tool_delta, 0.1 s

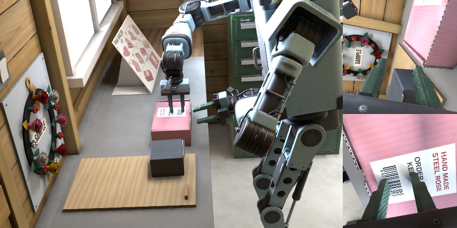R -45 836 1552, 0 100 0, -100 0 6, 33. L 32 791 1409, -97 25 7, 24 97 -1, 40. Base. Camera 920, -4 48 87, 100 8 0

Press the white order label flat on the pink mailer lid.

R500500506501500500501 L499501501500500500500 B500500500
